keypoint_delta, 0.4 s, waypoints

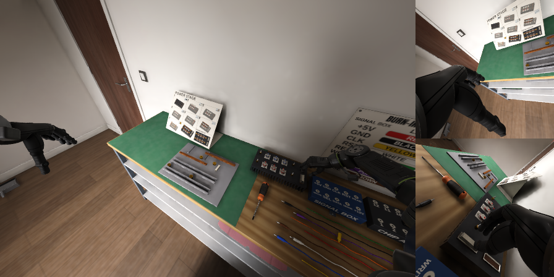R 478 562 398, -5 100 5, -88 -7 46, 17, tips 13 24 105, 20 54 105, 6 54 106, -8 33 55, -18 33 50. L -377 259 241, 0 100 0, 13 0 -99, 81, tips 13 10 103, 18 -89 104, 3 -90 105, -11 -90 102, -24 -88 86. Base. Camera 663, 0 65 76, 100 0 0

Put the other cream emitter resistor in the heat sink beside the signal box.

R499501500524501490481498512t499473501i496528501m499481472r500500500l500500500 L500500500499500499500500499 B500500500
